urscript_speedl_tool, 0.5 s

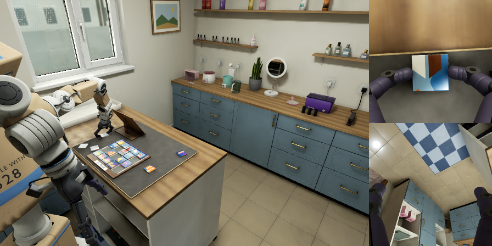R -197 426 352, 28 96 6, -20 0 98, 126, tips 0 -74 146, 0 74 147. L -578 817 1348, -30 91 28, 68 0 73, 45, tips 0 31 130, 0 -31 131. Base. Camera 1675, 0 47 88, 100 0 0

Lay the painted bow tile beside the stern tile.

speedl(in_tool([0.000, 0.000, 0.000, 0.00, 0.00, 0.00]), a=5) # right
rq_move(0) # right
set_thumb([0.000, 0.000, 0.000]) # right
set_index([0.000, 0.000, 0.000]) # right
speedl(in_tool([0.006, 0.000, -0.015, 0.00, 0.00, 0.00]), a=5) # left
rq_move(199) # left
set_thumb([0.000, -0.003, -0.003]) # left
set_index([0.000, 0.009, -0.003]) # left
set_base([0.000, 0.000, 0.000])
